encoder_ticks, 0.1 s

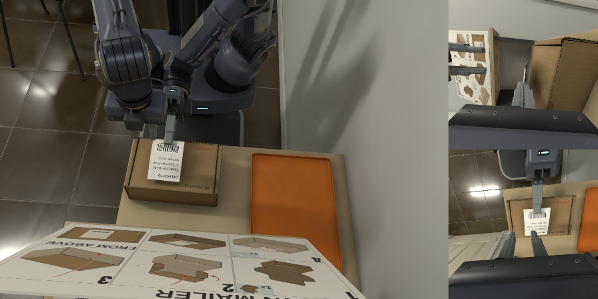R joints -51 36 -35 65 1 92 20, 478 -45 211, 0 0 -100, 1 100 0, 30. L joints -42 36 11 134 54 -81 57, 439 -3 121, 99 -2 -14, -14 0 -99, 0. Torso joints 363. Base. Camera 896 111 890, -50 3 -87, -5 100 6
1466,2455,1645,2784,2059,3097,2279,30,1565,2457,2172,3569,2665,1130,2699,0,363,0,0,2048

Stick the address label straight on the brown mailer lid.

1480,2495,1656,2805,2071,3033,2290,30,1561,2493,2168,3572,2659,1099,2731,0,363,0,0,2048
